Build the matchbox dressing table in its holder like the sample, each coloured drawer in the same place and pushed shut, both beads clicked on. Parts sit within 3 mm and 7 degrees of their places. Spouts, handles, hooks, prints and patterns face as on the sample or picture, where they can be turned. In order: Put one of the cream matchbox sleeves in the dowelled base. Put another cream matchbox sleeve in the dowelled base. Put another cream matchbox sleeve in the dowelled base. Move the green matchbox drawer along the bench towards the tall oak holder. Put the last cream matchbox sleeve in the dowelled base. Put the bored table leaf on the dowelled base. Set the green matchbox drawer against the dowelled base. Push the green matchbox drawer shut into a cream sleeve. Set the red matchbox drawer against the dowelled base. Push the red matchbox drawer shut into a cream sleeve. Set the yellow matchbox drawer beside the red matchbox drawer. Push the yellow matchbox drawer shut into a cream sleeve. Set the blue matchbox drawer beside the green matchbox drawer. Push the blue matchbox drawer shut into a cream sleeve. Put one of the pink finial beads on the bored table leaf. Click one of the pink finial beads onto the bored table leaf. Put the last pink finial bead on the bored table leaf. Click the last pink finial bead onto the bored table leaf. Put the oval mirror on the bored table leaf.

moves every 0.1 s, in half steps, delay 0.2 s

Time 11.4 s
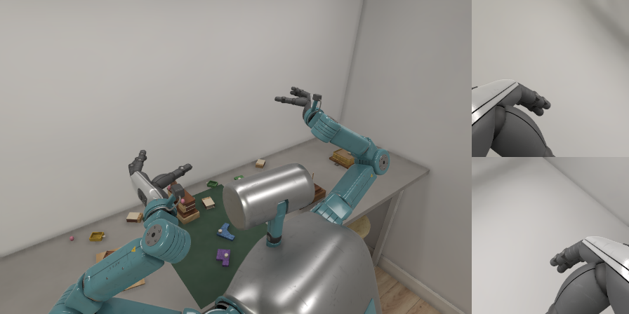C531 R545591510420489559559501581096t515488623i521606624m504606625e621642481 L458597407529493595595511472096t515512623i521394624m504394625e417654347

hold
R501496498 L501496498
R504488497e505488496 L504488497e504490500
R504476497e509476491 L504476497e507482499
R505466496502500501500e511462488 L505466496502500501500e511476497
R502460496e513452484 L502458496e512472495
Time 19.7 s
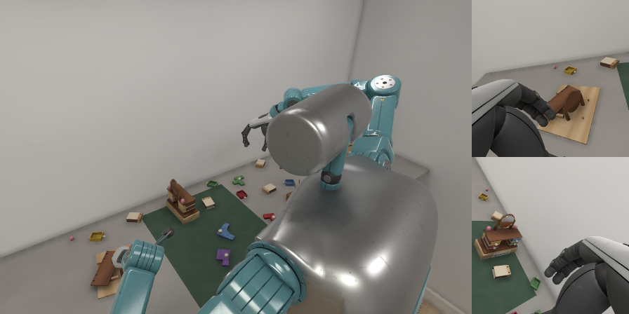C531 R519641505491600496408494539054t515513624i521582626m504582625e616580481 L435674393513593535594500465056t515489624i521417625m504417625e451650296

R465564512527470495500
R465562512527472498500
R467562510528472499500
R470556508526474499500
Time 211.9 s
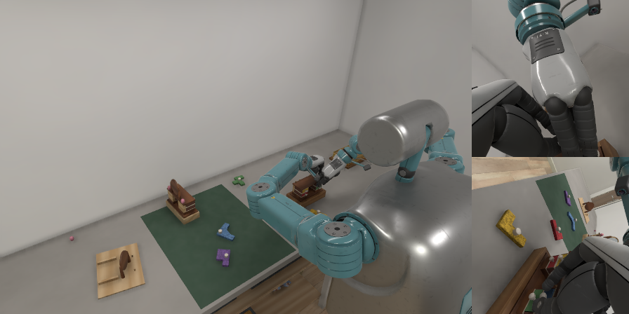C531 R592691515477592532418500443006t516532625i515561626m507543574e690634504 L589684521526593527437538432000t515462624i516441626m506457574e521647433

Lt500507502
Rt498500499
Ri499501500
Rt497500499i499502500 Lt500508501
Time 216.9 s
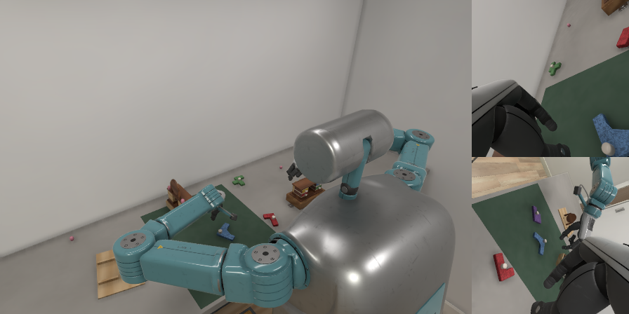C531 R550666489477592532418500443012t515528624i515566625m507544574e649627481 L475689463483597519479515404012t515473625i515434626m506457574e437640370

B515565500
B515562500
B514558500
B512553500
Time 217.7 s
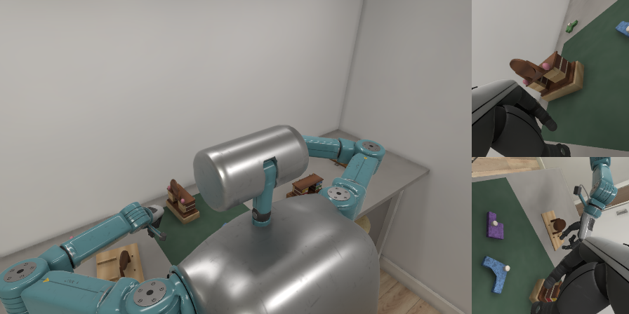C531 R503666469477592532418500443012t515528624i515566625m507544574e603627461 L428689443483597519478516404012t515473625i515434626m506457574e390640351

B503515500
hold
hold
hold
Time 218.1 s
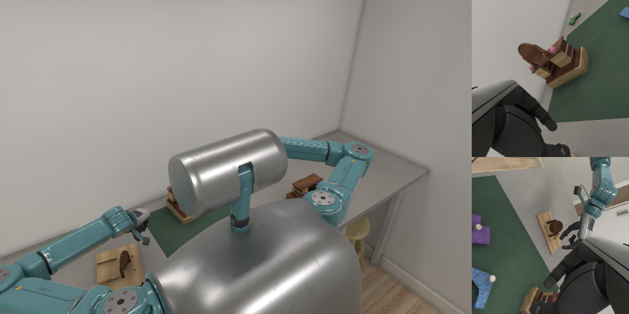C531 R496666466478592532418500443012t515528624i515566625m507544574e596627458 L421689440483597519478516404012t515473625i515434626m506457574e383640348

hold
hold
hold
hold
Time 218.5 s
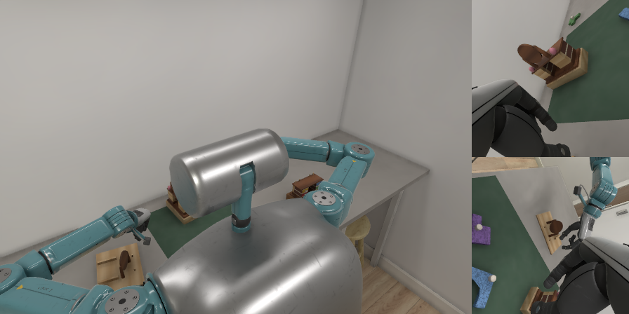C531 R497666467477592532418500443012t515528624i515566625m507544574e596627458 L422689441483597519478515404012t515473625i515434626m506457574e383640348

L476502503499496502500
L448504507498492503500
L419506511497486505500
L402508514494484508500
L388510516494482508500
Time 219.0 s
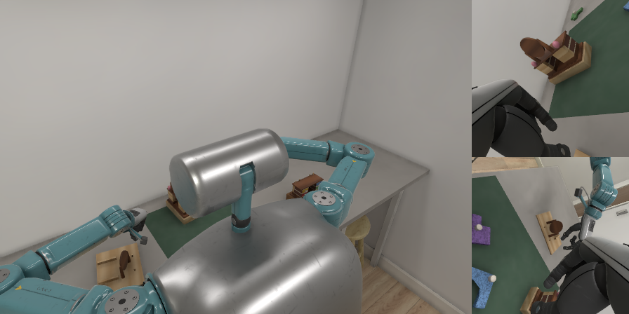C531 R497666467477592532418500443012t515528624i515566625m507544574e596627458 L417689441481597518481514403012t515473625i515434626m506457574e383639347

L385510517493480507500
L382510517493480507500e502488511
L384510518494480508500e504488518
L382508517494480508500
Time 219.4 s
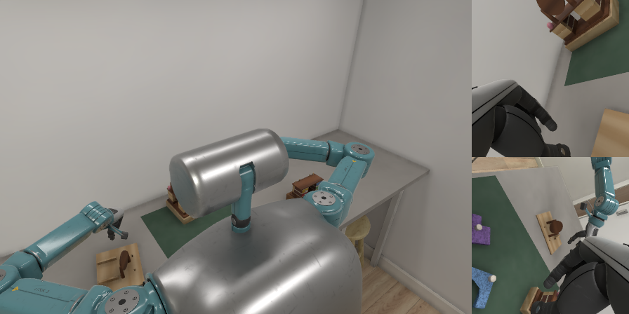C531 R497666467477592532418500443012t515528624i515566625m507544574e596627458 L395692444475596511493509401012t515473625i515434626m506457574e383638346

L386510515491480509500
L395508516493482507500
L411506515495484507500
L430506512497488505500
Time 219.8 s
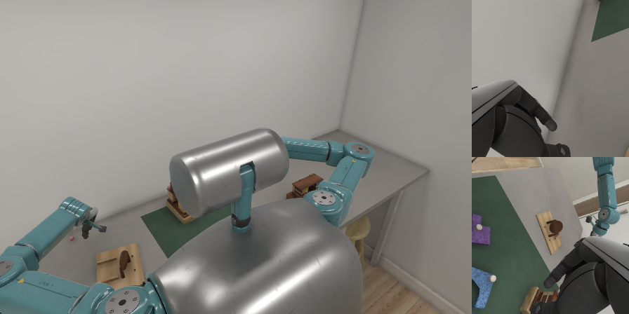C531 R497666467477592532418500443012t515528624i515566625m507544574e596627458 L367694448469595500508503400012t515473625i515434626m506457574e385637353

L451504507497492505500
L473502503
hold
hold
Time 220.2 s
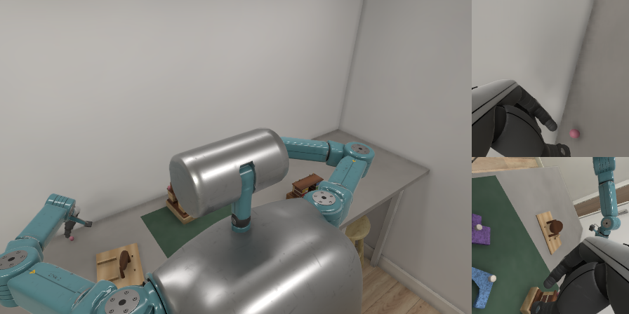C531 R497666467477592532418500443012t515528624i515566625m507544574e596627458 L354695450466594495516500401012t515473625i515434626m506457574e387637358

L502500501500500500500
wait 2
L500500500
L499502502
L496514509
L493528520
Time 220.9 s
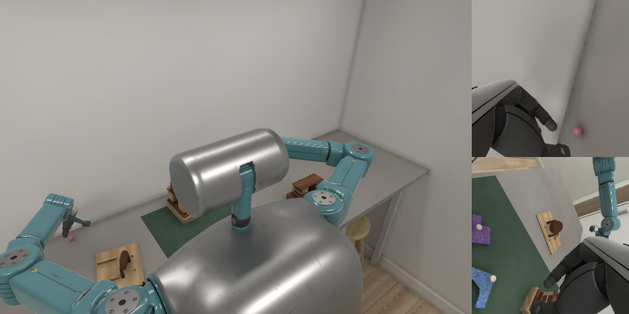C531 R497666467477592532418500443012t515528624i515566625m507544574e596627458 L353695450466594495516501401012t515473625i515434626m506457574e387637359

L491538523
L493538520
L496534512500500500500
L498530506
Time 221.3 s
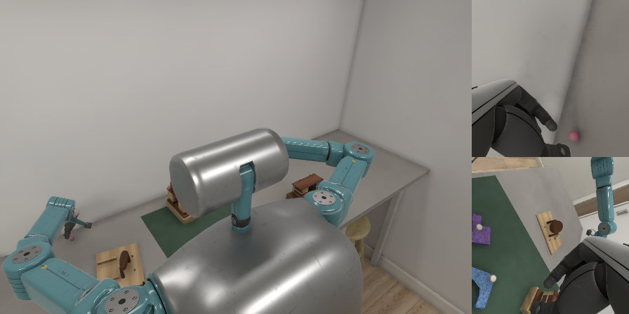C531 R497666467477592532418500443012t515528624i515566625m507544574e596627458 L352701453466594495516500401012t515473625i515434626m506457574e390640363

L498526503
L499524502
L498514499
L500506500
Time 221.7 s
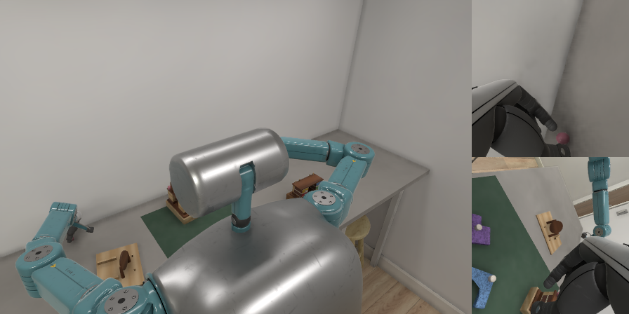C531 R497666467477592532418500443012t515528624i515566625m507544574e596627458 L352707455466594495516500401012t515473625i515434626m506457574e394645367

hold
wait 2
Lt500493500i500505500
hold
Li500506500
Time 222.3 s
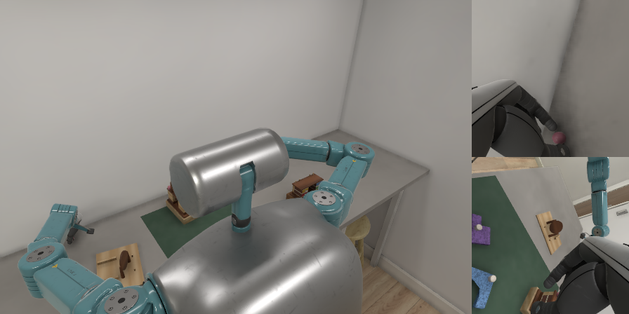C531 R497666467477592532418500443012t515528624i515566625m507544574e596627458 L352708455466594495516500401013t515473625i515434626m506457574e394645368

Lt501494500i501507500
Lt501494500i501507500
Lt500494500i501508500
Lt500496498i501506498m500500499
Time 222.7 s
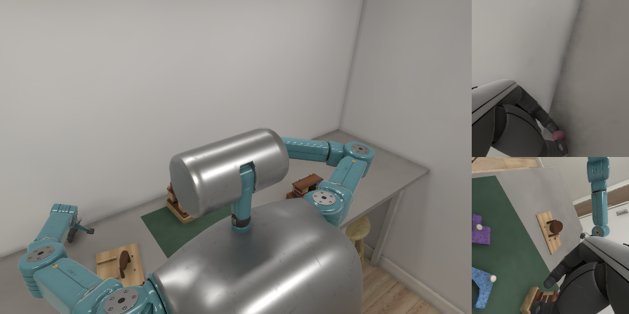C531 R497666467477592532418500443012t515528624i515566625m507544574e596627458 L352708455466594495516500401003t515466625i515439626m506457574e394645368

Lt501493497i502509496m500500497
hold
Li501507497m500500497
Lm500500497
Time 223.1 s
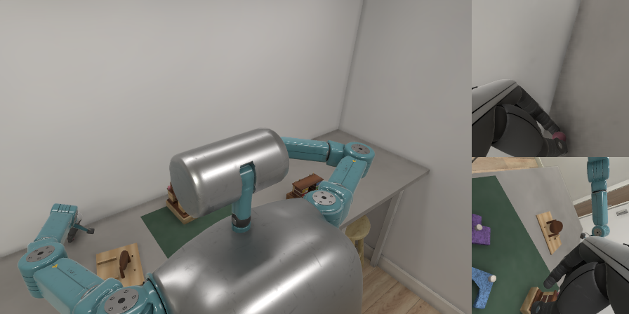C531 R497666467477592532418500443012t515528624i515566625m507544574e596627458 L352708455466594495516501401002t514466625i516442626m506456573e394645368

hold
Lm500500497
R503500502 L498498499
R520494514 L498486499m500500497
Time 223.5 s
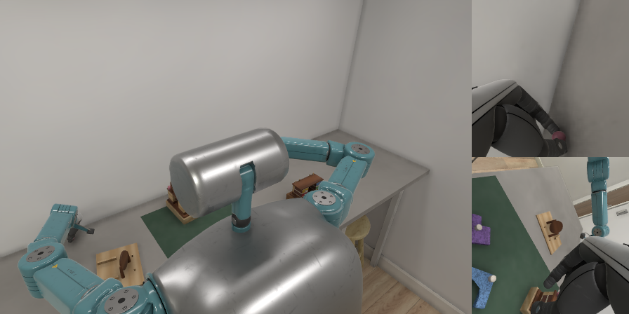C531 R497666467477592532418500443012t515528624i515566625m507544574e596627458 L352708455466594495516500401002t515466625i516442626m506456570e394645368

R539488528 L503472500t502494498i501505498m500500497
R560480543 L523462499500502500500t501496499i500504499e481472482
R575476553 L547460496500504500500m500499500
R577476557 L575464494498508499500t501495499m500500501
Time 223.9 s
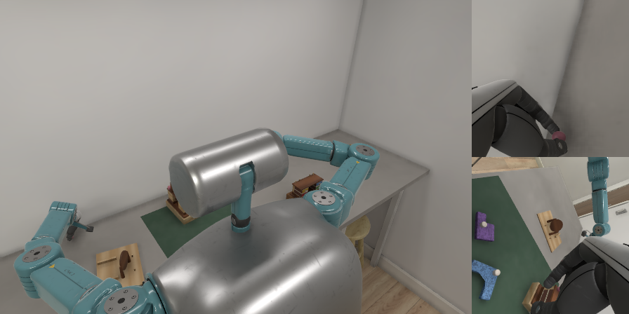C531 R504664472477592532418500443012t515528624i515566625m507544574e601627454 L353703455466594495516500401002t515466624i516441625m507456566e392642366

R569478551 L595468494500510500500m500500502
R555484539 L606470492500510500500
R539488528 L609470492500510500500t501494498i501506498
R521494515 L609468492498512499500t501493498m500500499
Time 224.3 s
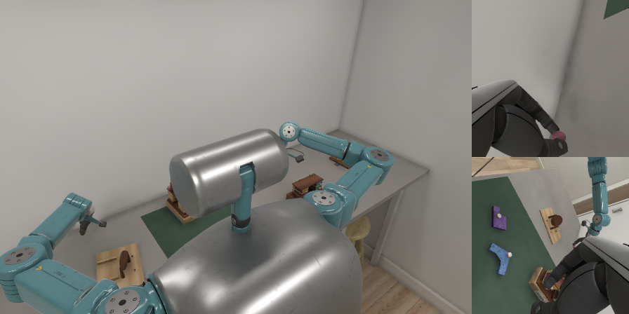C531 R518659482477592532418499443012t515528624i515566625m507544574e608627449 L371696453465594497510500400002t515466625i516441626m507456567e387638359

L609470492498512499500t501492498i501507498e499482502
L608470493500512497500i501507498m500500498e503480510
L611470493501512498500
L611470493500512500500m500500498
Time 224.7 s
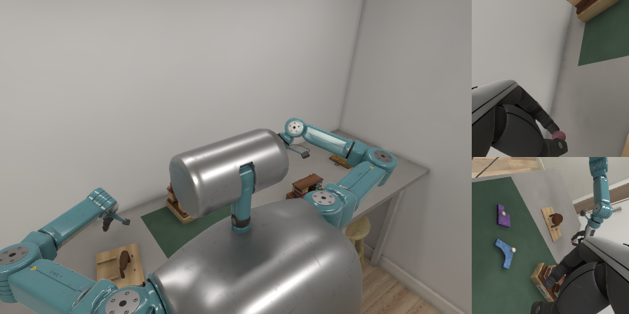C531 R521658484477592532418499443012t515528624i515566625m507544574e608627448 L391690452465594499502500400002t515465624i516441626m507456567e387635358

L611470493498512499500
L608470493498510499500
L609470492500510500500t501494498i501506498e523482541
L609470492500512500500t501496499i501505499m500500501e528478544
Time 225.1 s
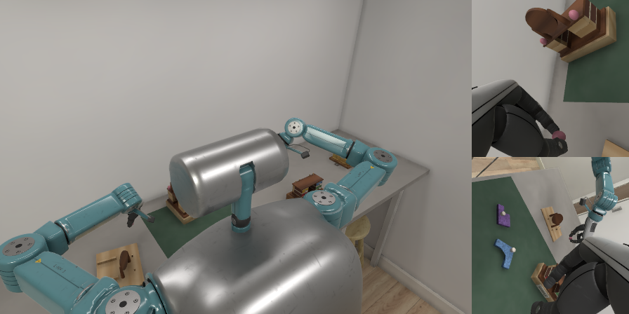C531 R521658484477592532418500443012t515528624i515566625m507544574e608627448 L414684450466594502494500400002t515465625i516441626m507456565e389633362

L609470492500512500500m500500502
L609468492498512499500t500495499
L609470492498510499500m500500502
L608470493500510500500
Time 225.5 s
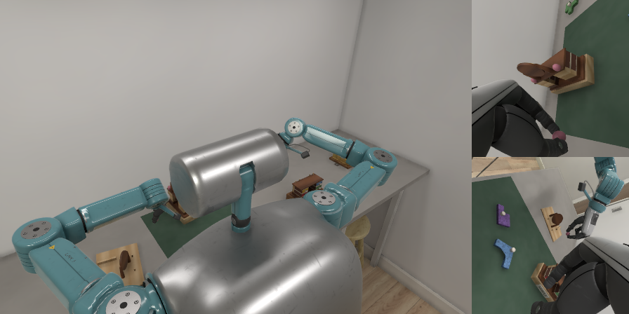C531 R521658484477592532418500443012t515528624i515566625m507544574e608627448 L436678448466594506486501401002t515466625i516441626m507456566e394629371

L605470494500512500500e553478553
L596474492500510500500
L582478495500508500500
L562482495500506500500
